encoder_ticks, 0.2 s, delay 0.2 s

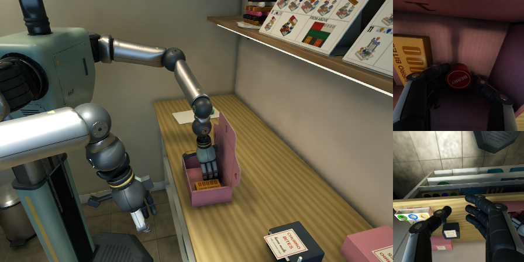R joints 101 80 -104 132 -74 -8 31, 427 -339 205, 24 9 -97, -34 94 1, 26, tips 0 -23 145, 23 21 147, 0 21 147, -23 21 146. L joints 82 14 -112 77 -63 -10 80, 578 82 27, 13 4 -99, -28 96 0, 45, tips 0 33 145, 23 -24 146, 0 -30 147, -23 -22 146. Torso joints 859. Base. Camera 591 -771 730, -7 86 -50, 100 8 0
3199,2961,868,3551,1209,1957,2397,26,0,-23,145,23,21,147,0,21,147,-23,21,146,2986,2212,771,2928,1327,1935,2956,45,0,33,145,23,-24,146,0,-30,147,-23,-22,146,859,0,0,2048

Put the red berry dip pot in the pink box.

3202,2962,870,3554,1205,1959,2400,26,0,-23,145,23,21,147,0,20,147,-23,21,146,3053,2237,791,3002,1275,1963,3000,60,0,42,145,23,-37,147,0,-39,147,-23,-36,147,857,0,0,2048
